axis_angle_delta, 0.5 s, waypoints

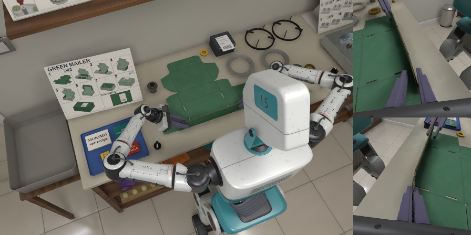R 398 -166 41, -16 75 -64, 98 20 -1, 2. L 397 147 43, -17 -74 -65, -98 21 1, 22. Base. Camera -202 395 1280, 46 -16 -87, -36 -93 -2

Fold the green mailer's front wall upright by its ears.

right position: 0.0 0.0 0.1; rotation: 1.00 -0.09 0.02 0.2; gripper: 0.0
left position: -0.9 -2.3 -0.5; rotation: 0.28 -0.04 0.96 10.3; gripper: 1.6
base: 0.0 0.0 0.0
